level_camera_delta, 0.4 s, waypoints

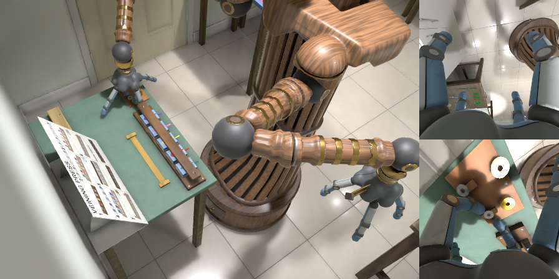R -289 1365 1138, 0 100 0, 71 0 -71, 33, tips 0 -26 163, 146 0 158, 0 26 163, -146 0 157. L 514 1038 484, 0 100 0, -95 0 32, 195, tips 0 110 179, 110 0 179, 0 -110 179, -110 0 179. Camera 1383, 5 83 56, 100 -6 0

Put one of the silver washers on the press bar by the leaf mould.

R500500500500500500483t500509500i500500500m500491500r500500500 L500500500500501500500
